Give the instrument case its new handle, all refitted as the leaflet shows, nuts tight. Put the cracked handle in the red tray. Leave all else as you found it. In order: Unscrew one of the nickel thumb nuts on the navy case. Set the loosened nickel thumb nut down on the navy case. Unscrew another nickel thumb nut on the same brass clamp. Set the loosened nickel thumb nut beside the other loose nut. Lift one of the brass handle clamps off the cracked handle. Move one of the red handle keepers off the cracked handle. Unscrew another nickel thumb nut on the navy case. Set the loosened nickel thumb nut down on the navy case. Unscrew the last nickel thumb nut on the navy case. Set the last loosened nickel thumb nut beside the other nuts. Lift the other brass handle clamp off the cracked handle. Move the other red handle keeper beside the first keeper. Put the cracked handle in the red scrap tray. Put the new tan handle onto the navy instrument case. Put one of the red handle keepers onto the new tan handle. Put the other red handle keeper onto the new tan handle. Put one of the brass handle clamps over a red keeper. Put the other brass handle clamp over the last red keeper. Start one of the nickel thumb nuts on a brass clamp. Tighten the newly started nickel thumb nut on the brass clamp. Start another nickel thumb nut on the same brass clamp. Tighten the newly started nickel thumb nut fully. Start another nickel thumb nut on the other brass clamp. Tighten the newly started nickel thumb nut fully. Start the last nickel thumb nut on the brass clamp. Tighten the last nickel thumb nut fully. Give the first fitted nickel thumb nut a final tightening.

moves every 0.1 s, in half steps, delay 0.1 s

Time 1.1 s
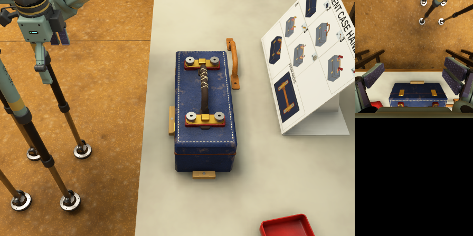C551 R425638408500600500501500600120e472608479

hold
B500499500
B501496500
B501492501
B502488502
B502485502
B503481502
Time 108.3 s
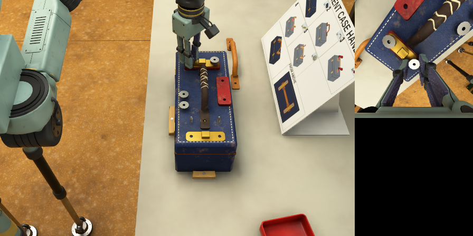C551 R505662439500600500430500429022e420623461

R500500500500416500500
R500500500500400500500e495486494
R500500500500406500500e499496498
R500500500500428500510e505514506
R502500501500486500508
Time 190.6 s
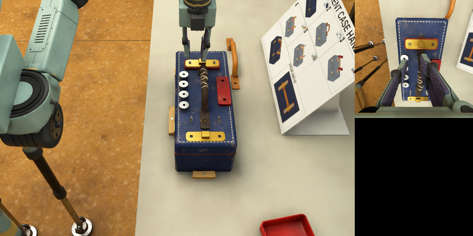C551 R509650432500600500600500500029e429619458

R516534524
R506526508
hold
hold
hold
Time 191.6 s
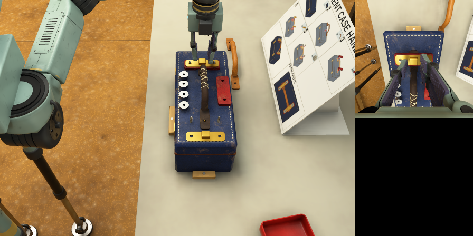C551 R514660439500600500600500499029e430625460

R500510500
hold
hold
R500500500500500500484
hold
hold
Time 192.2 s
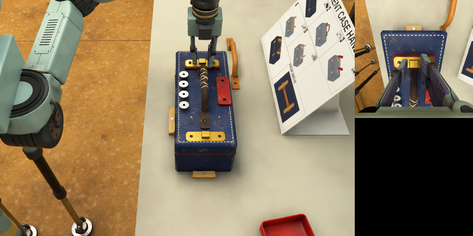C551 R514663439500600500600500499029e430627461

hold
hold
hold
R500500500500500500493
hold
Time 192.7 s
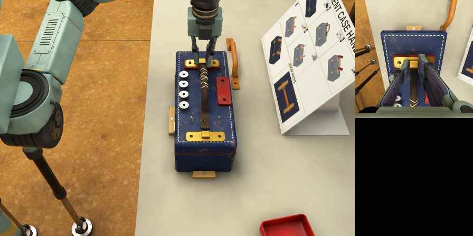C551 R514663439500600500600500499019e430627461

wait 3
R500486500
R500470500500502500500
R500458500500514500500
R499454502500530500500
R500466508500558500500e498476491
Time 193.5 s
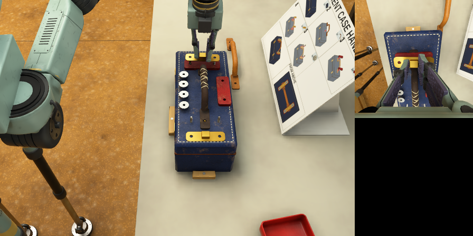C551 R514656439500600500600500492019e430624460

R501480511500584500500e499488496
R500492513500598500500e497492497
R500500513500608500500e498502501
R500500515500608500500e496500501
R500500515500608500500e498502501
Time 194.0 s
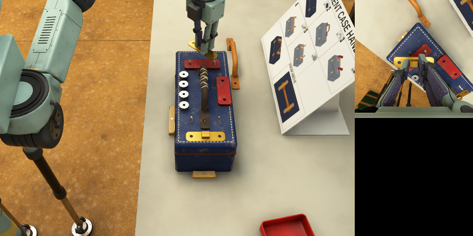C551 R514653442500600500561500421019e430622459

R500500515500608500500e496496499
R500500513500608500500e494498500
R500498513500610500500e499504502
R500498513500610500500e496500501
R500500515500608500500e499504502
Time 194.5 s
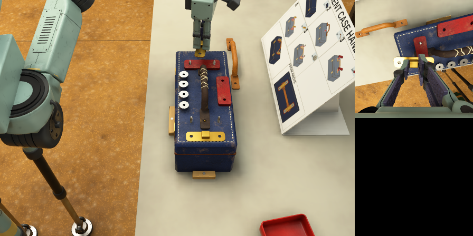C551 R514653445500600500467500406019e430622459

R500500515500608500500e496496499
R500504513500608500500e498502501
R500506513501606498500e496502501
R501522511500588500500e493504502
R500534508500568500500e494514507
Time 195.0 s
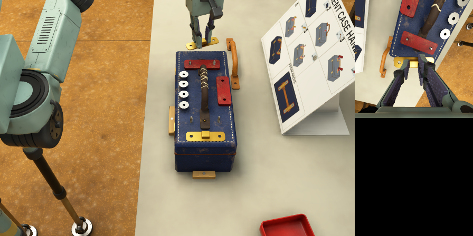C551 R514654449500600500404500474019e429622459

R501538504500542500500
R499534502500520500500
R500520500
hold
hold
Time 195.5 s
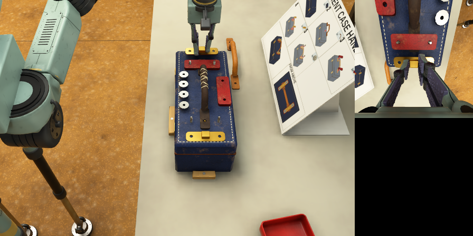C551 R514662450500600500400500500019e428626461

R500510500
R499520502
R499518502
R500510500
hold
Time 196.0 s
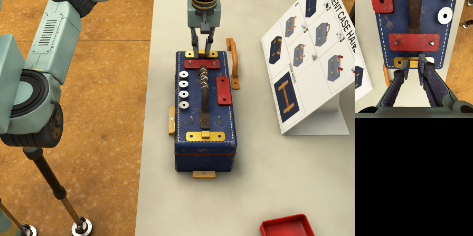C551 R514665450500600500400500500019e428628461

hold
R500502500500502500510
hold
hold
hold
R500498500
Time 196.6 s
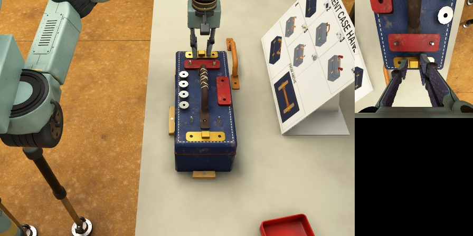C551 R514665450500600500400500501030e428628462

R500488500
R500478500500502500513
R501472496500514500500
R507472492500530500500e511484493
R511484484500554500500e509476490
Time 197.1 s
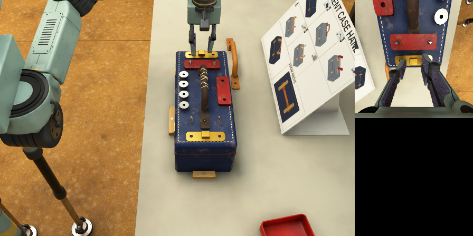C551 R514661450500600500400500505038e428627461

R515496479500576500500e512488493
R517502478500590500500
R520502477500596500500e522504496
R520502477500598500500e519494493
R518500476500598500500e520500496
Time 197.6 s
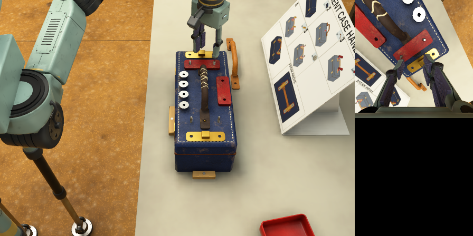C551 R518660445500600500426500568043e433625459

R518502476500590500500
R516502480500578500500
R511502484500558500500
R507500492500536500500
R503500497500518500500
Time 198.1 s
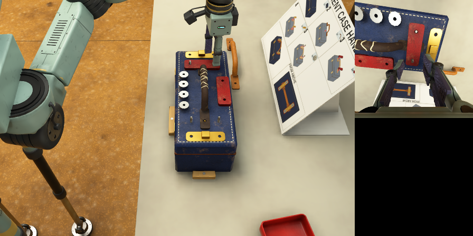C551 R522660439500600500493500600043e439627459

hold
hold
R498508499
R498516499
R500520500
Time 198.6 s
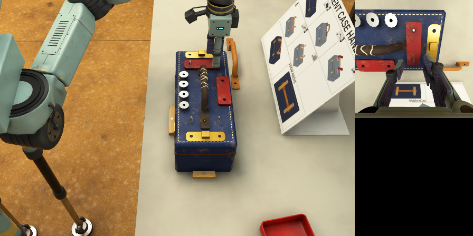C551 R522660439500600500501500600043e439628459

R500520500
R500518500
R500512500
hold
hold
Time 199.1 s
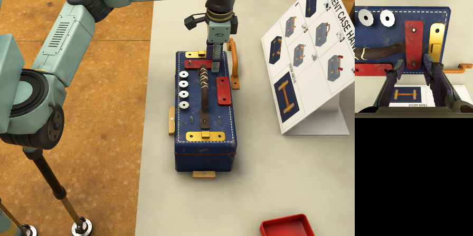C551 R522665439500600500501500600043e439630460

R500500500500500500486
hold
hold
hold
hold
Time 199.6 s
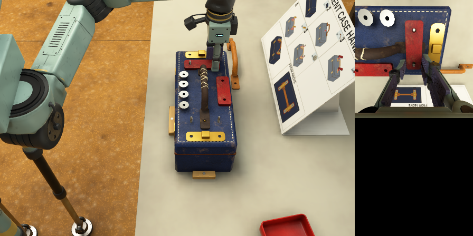C551 R522665439500600500501500600033e439630460

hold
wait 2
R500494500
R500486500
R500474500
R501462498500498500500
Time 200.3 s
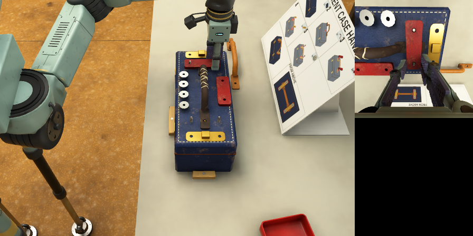C551 R522664439500600500501500600031e439629459

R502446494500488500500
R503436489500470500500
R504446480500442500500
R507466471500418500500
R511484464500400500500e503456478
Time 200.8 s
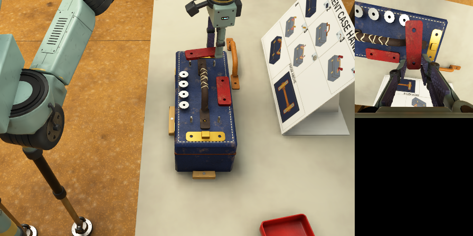C551 R523651436500600500477500597032e441621456

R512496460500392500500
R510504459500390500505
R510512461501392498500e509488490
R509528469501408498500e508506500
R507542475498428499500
